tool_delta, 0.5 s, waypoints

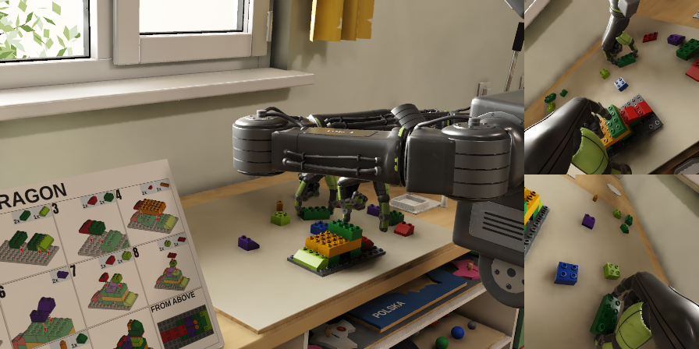R 152 529 1518, 1 100 0, -96 0 -27, 40, tips 15 9 124, 15 83 125, 7 45 63, -11 42 56, -22 42 51. L 225 458 1270, 7 99 -8, 67 -10 -74, 52, tips 15 -2 125, 17 -94 126, 6 -44 74, -10 -40 66, -21 -39 59. Base. Camera 558, 2 28 96, 100 -6 0

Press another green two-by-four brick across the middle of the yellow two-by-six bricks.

R501499501500500500485t502513499i501488499m500500500r500500500l501500501 L500501494499500499499t500500500i498501500m500500500r500500500l500500500 B500500500
